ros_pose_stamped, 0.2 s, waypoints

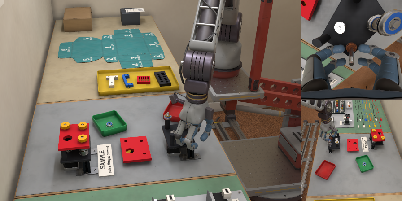R 574 541 855, 0 -1 -100, -74 -67 1, 30, tips 18 -23 131, 18 23 131, -18 22 130, -18 -22 130. Camera 839 1392 1502, -14 -86 -50, -99 16 0
pose: {position: {x: 0.5744, y: 0.5413, z: 0.8548}, orientation: {x: 0.913, y: -0.408, z: 0.001, w: 0.006}}
gripper: {position: 0.0296}
thumb: {thumb_x: 0.0185, thumb_y: -0.0228, thumb_z: 0.1309}
index: {index_x: 0.0184, index_y: 0.0227, index_z: 0.1307}
middle: {middle_x: -0.0184, middle_y: 0.0224, middle_z: 0.1304}
ring: {ring_x: -0.0184, ring_y: -0.0222, ring_z: 0.1303}

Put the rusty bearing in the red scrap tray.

pose: {position: {x: 0.5745, y: 0.5415, z: 0.8514}, orientation: {x: 0.912, y: -0.410, z: 0.001, w: 0.004}}
gripper: {position: 0.0194}
thumb: {thumb_x: 0.0185, thumb_y: -0.0171, thumb_z: 0.1308}
index: {index_x: 0.0184, index_y: 0.0177, index_z: 0.1307}
middle: {middle_x: -0.0184, middle_y: 0.0174, middle_z: 0.1304}
ring: {ring_x: -0.0184, ring_y: -0.0172, ring_z: 0.1303}
